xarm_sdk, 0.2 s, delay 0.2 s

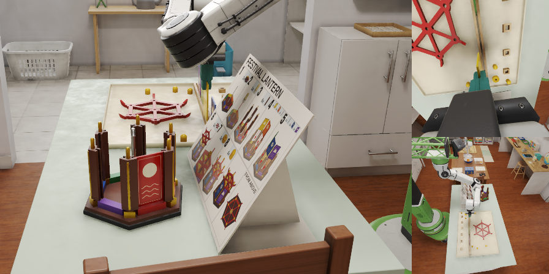R 550 -261 132, 0 0 -100, -100 1 0, 3. Base. Camera 768 1096 557, -15 -91 -39, -99 15 2
arm.set_servo_cartesian([549.6, -261.2, 131.7, 179.8, -0.2, -90.4])
arm.set_gripper_position(27)
base.move(0.0, 0.0, 0.0)

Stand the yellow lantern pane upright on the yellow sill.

arm.set_servo_cartesian([634.5, -246.0, 164.1, 180.0, -0.1, -80.2])
arm.set_gripper_position(0)
base.move(0.0, 0.1, 0.0)
